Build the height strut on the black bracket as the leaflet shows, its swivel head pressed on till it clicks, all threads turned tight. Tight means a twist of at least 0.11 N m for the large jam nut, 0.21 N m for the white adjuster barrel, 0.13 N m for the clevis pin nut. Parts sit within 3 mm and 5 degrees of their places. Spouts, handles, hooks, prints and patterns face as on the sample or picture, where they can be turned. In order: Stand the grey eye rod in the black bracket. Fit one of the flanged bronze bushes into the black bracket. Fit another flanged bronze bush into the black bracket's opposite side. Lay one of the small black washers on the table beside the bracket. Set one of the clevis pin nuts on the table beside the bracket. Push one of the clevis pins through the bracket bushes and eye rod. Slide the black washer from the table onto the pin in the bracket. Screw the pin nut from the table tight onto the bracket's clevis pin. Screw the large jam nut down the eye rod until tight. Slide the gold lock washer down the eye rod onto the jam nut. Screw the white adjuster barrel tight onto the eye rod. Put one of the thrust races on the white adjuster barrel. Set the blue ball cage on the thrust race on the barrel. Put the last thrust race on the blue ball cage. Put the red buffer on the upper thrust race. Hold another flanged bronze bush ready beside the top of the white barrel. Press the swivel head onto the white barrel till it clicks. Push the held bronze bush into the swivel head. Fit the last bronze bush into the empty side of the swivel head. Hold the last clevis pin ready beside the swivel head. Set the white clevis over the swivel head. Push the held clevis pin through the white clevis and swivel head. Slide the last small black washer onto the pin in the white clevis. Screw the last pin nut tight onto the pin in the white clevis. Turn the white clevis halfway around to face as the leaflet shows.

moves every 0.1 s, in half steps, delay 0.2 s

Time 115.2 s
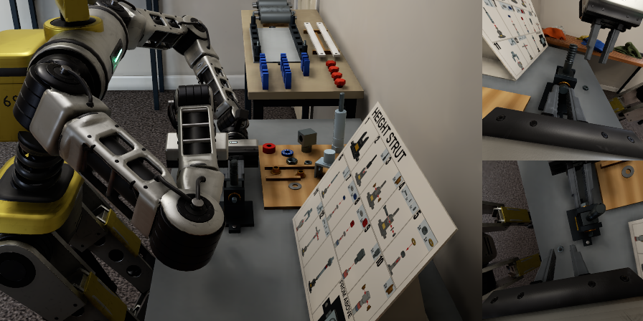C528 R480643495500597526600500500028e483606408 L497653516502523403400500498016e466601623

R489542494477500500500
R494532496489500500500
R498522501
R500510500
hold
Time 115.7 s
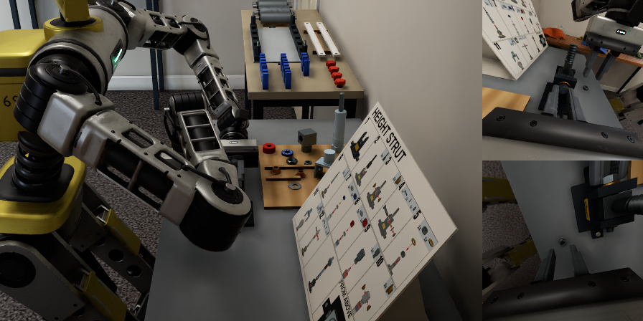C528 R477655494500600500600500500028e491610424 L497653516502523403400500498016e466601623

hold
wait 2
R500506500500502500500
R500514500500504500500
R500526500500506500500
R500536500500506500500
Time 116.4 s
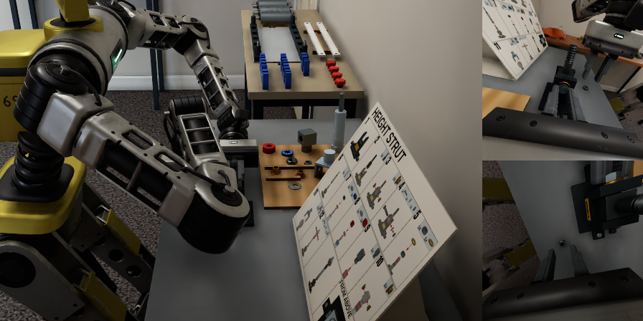C528 R477656494500600500600500499028e491611424 L497653516502523403400500498016e466601623

R500534500
R500526500
R500518500
R500512500
R500506500
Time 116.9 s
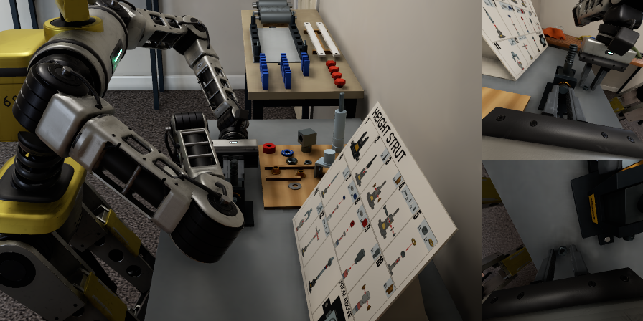C528 R477664494500600500600500496028e488614423 L497653516502523403400500498016e466601623

hold
hold
R500500500500502500472
hold
hold
hold
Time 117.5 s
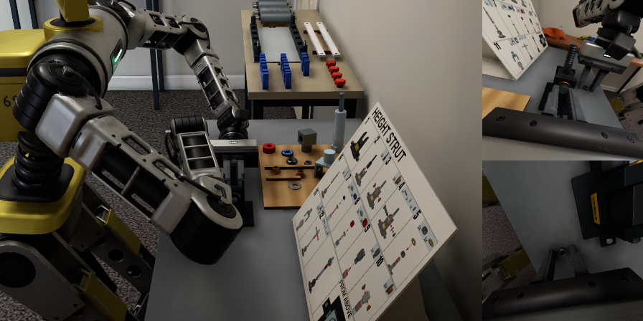C528 R477666494500600500600500496020e488615423 L497653516502523403400500498016e466601623

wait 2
R500488500 L498500494499500526500
R500472500 L498500494498500556500
R500448500 L496500495497500582500
R502424499e531450507 L496500495500500601500e549480471
R502400499503498501500e543414505 L496498495501500609500
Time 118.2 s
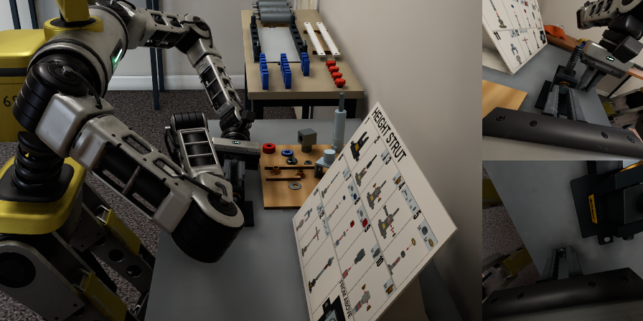C528 R477663494500600500600500495016e489614423 L497653516497522403402480498016e469600622

R502384499504498500500e539398502 L496496495500500607500
R504386500513494501500e517416483 L498496494500500590500
R511396502526490501500 L499498496501500568500
R519418504540486499500 L500498496500500539500
R524440506554480496500e436518407
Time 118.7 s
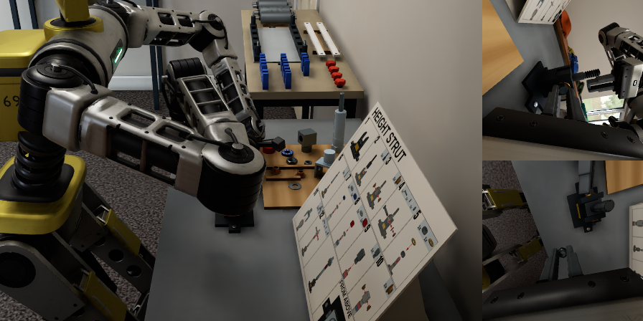C528 R477638494501600503600499497016e497594423 L496652516481511402452412499016e479596614

R531458507570476492500e397546383 L500500496
R535470508581474488500
R536482505577476483500
R535492502572482481500
R530504501566486481500
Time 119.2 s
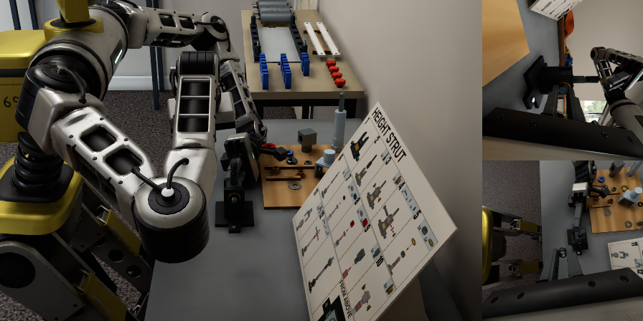C528 R484619496498582558598491516016e475598397 L496652516479506402474403500016e480597613

R529520497557490482500
R527534498553492482500
R525558497549494481500
R520586497543496483500
R516600496535498486500
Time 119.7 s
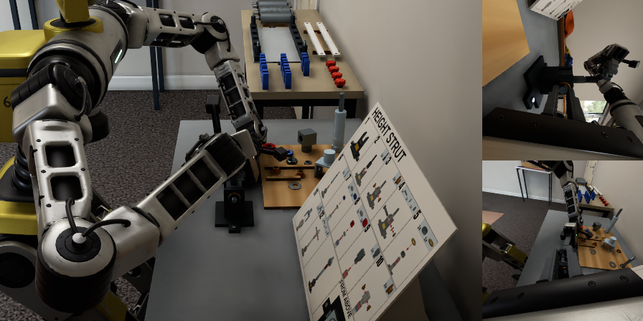C528 R493622496498535594593465515016e451605386 L496652516479506402474403500016e480597613

R510600498529498487500
R507584502522500490500
R505560502515500494500
R504536505507500497500
R502516510
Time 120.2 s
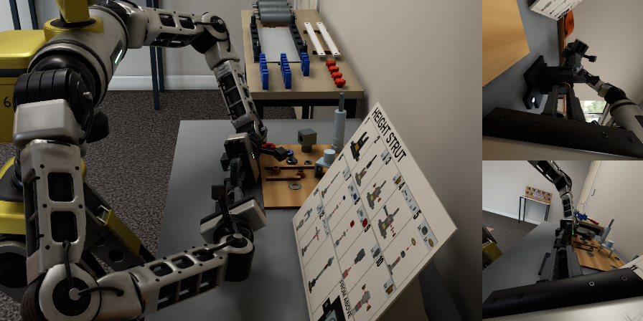C528 R496645495498505600588452504016e441628398 L496652516479506402474403500016e480597613

R500504511
hold
hold
hold
hold
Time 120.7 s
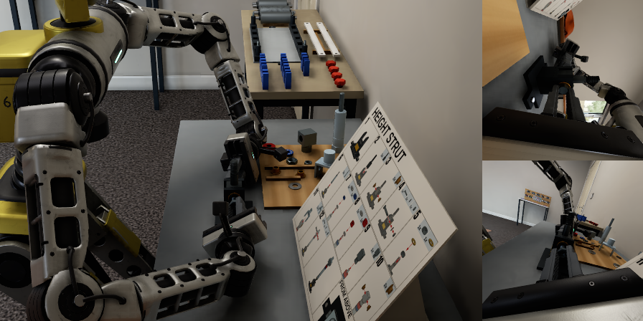C528 R497651497499500600587450501016e441632402 L496652516479506402474403500016e480597613

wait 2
R499500503
R500500504
R499500509
R500500511
R500500511
R501500508
R501500508
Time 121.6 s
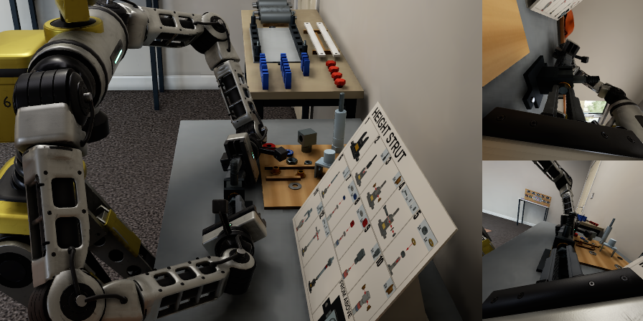C528 R497651499499500600587450501016e441633403 L496652516479506402474403500016e480597613

R500500506
hold
R500500506
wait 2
R500500506500500522500 L500500496500500483500
R500500506501500547500 L500502496501500463500
R500500504500500573500 L500502496500500444500
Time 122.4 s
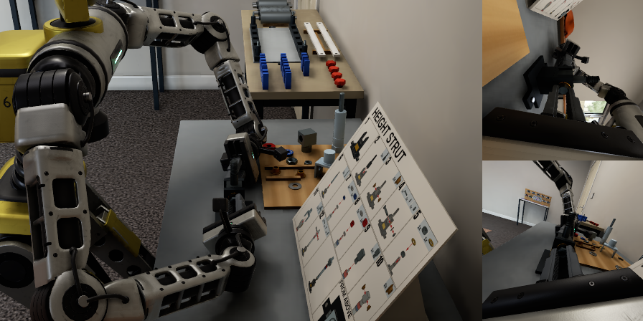C528 R497651500499500600587450501016e442633403 L496652516479506402474403500016e480597613

R500500504499500592500 L502504495500500427500
R500500504498500601500e526474484 L502504495500500421500
R500500504497500604500 L502502495501500420500
R500500504491502604500 L504502494501500418500
R500500504486504604500 L504502494499500419500
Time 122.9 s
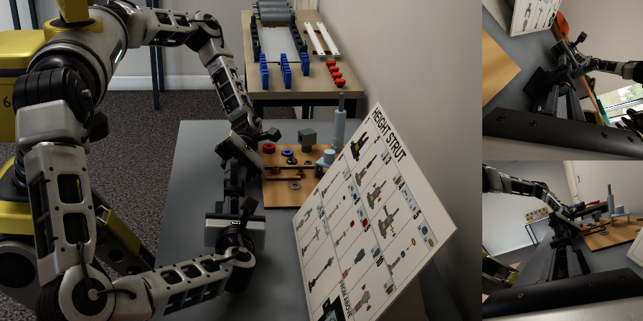C528 R497651500499500600598518501016e446629400 L496652516486517402427431499016e475597618

R500500504489504605500 L504502494501500418500
R500502504493506605500 L504500494501500418500e469520514
R500502504497508604500 L504500494501500420500
R499500503498508601500 L504500494502500422500
R499500503497506582500 L502500495501500435500
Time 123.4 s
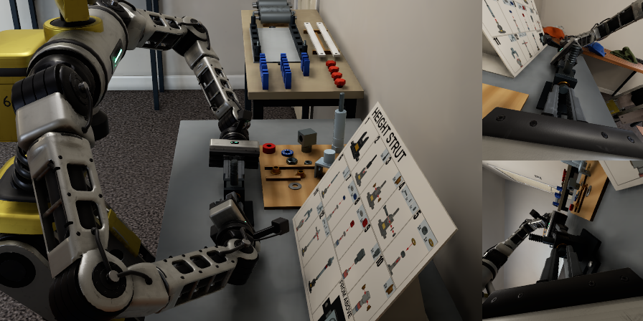C528 R497651500498507600540592495016e453621396 L497653516502523403400501498016e466602623

R499500503497504559500 L502500495501500452500
R499500503498502533500 L502500495501500474500e483520500
hold
hold
hold
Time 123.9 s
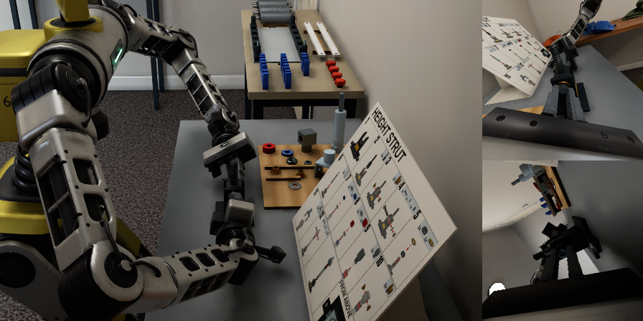C528 R497651500498507600475597493016e456618395 L498652517513520403413549498016e457609625

R499500498499500498510 L500500496
R500500494500500494500 L500500496501500502500e499504498
R500500494498500479500 L499500496500500517500e503502497
R500500496499498460500 L499500496498500535500
R500502500499496432500e492508501 L497502497498502556500
